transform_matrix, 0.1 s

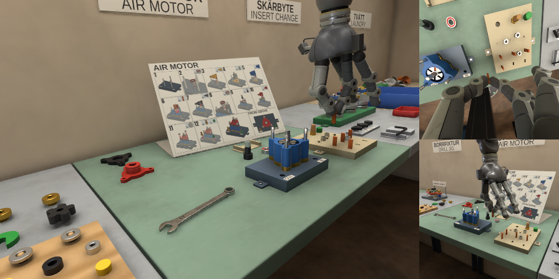R 467 -175 137, -3 -9 -100, -28 -96 10, 0, tips 0 -12 175, 30 97 176, 0 9 178, -30 96 176. Base. Camera 180 424 250, 76 -58 -28, -62 -78 -7
matrix: 0.960 -0.279 -0.028 0.467 -0.281 -0.955 -0.092 -0.175 -0.001 0.096 -0.995 0.137; gripper: 0.000; thumb: 0.000 -0.012 0.175; index: 0.030 0.097 0.176; middle: 0.000 0.009 0.178; ring: -0.030 0.096 0.176
base: 0.000 0.000 0.000

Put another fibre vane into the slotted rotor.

matrix: 0.926 -0.375 -0.041 0.475 -0.377 -0.922 -0.087 -0.122 -0.005 0.096 -0.995 0.152; gripper: 0.001; thumb: 0.000 -0.001 0.170; middle: 0.000 -0.010 0.169
